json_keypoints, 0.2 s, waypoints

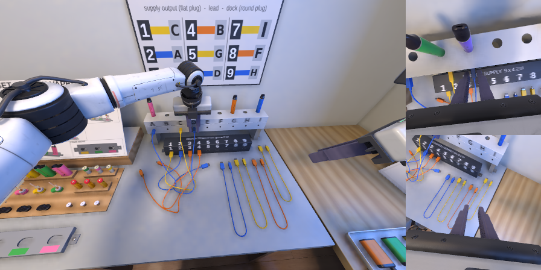R 359 -326 221, 44 16 -88, 34 -94 0, 26. L 612 5 117, 26 0 -97, 0 -100 0, 21. Base. Head -4 42. Camera 153 -5 498, 74 -5 -67, -6 -100 0
{"right": {"points": [306.2, -345.6, 326.9, 351.4, -304.4, 221.2, 367.3, -347.9, 221.1]}, "left": {"points": [580.9, 5.6, 233.0, 611.7, -15.2, 117.1, 611.6, 25.6, 117.0]}, "base": [0.0, 0.0, 0.000], "head": [-0.062, 0.739]}

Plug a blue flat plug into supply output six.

{"right": {"points": [309.4, -337.3, 323.8, 356.0, -299.5, 217.6, 369.5, -340.7, 217.7]}, "left": {"points": [579.4, 5.7, 237.5, 610.2, -15.1, 121.6, 610.1, 25.7, 121.5]}, "head": [-0.062, 0.740]}
